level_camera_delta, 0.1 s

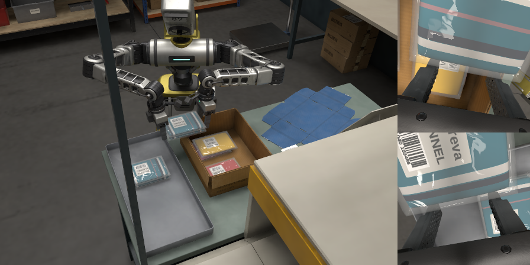R -152 1056 1205, 7 100 2, 37 -1 -93, 60. L 20 1055 1275, -6 100 -2, -37 0 93, 60. Base. Camera 1200, 0 66 75, 100 0 0

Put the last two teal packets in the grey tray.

R457500495501500499499 L448499491499500502499 B500500500
